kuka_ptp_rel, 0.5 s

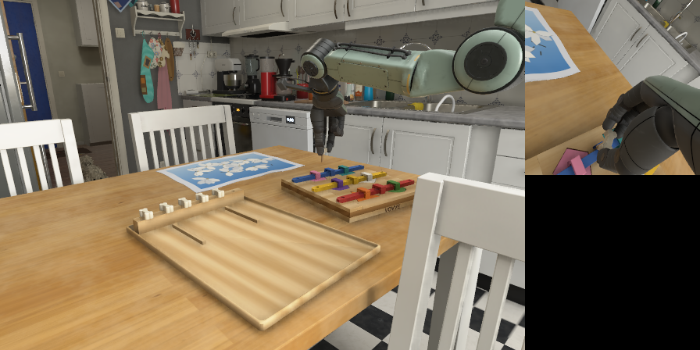R joints 23 19 80 -34 -86 70, 563 -326 116, 1 0 -100, -8 -100 -1, 26, tips 19 34 149, 31 80 150, 8 80 150, -13 51 68. Torso joints 745. Camera 376 633 321, 34 -90 -28, -94 -35 -2

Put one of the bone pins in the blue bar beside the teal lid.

PTP_REL {A1 9.28, A2 4.61, A3 -8.37, A4 -2.07, A5 -7.41, A6 16.42}
GRIP(11.5)
